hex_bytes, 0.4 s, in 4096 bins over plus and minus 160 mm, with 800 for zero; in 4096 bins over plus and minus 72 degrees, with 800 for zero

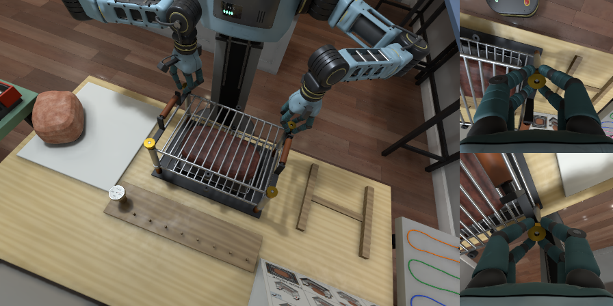R -65 536 537, 0 100 0, -74 0 68, 8, tips 19 -10 131, 19 14 132, -19 9 132, -19 -9 131. L 261 537 415, 0 100 0, 99 0 -12, 4, tips 19 11 131, 19 -10 131, -19 -11 131, -19 11 132. Base. Camera 744, 11 87 49, 99 -13 0

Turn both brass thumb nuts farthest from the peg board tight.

7FE8018167F77FFD51FFF80188D7CF80076A7BF8007947BA8008647C4809805808801801D50FFF8027B77E98008527D38008997D480077C7CE800800800
